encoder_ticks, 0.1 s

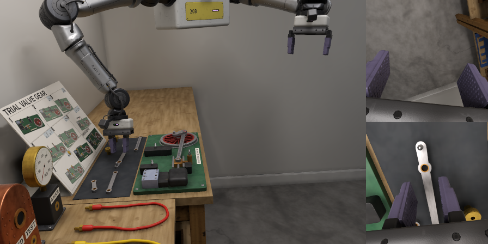R joints 35 81 -108 109 10 -37 -58, 202 -508 48, 20 -16 -97, -64 -77 0, 33. L joints 71 15 -72 82 -107 91 -7, 573 6 344, 2 -15 -99, -94 -35 3, 94. Torso joints 745. Base. Camera 1132 -890 450, -78 55 -31, 59 80 -6
2447,2972,820,3285,2163,1631,1390,33,2858,2222,1226,2982,828,3084,1972,94,745,0,0,2048

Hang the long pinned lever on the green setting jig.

2482,2950,771,3260,2141,1638,1424,33,2858,2222,1226,2982,828,3084,1972,94,744,0,0,2048
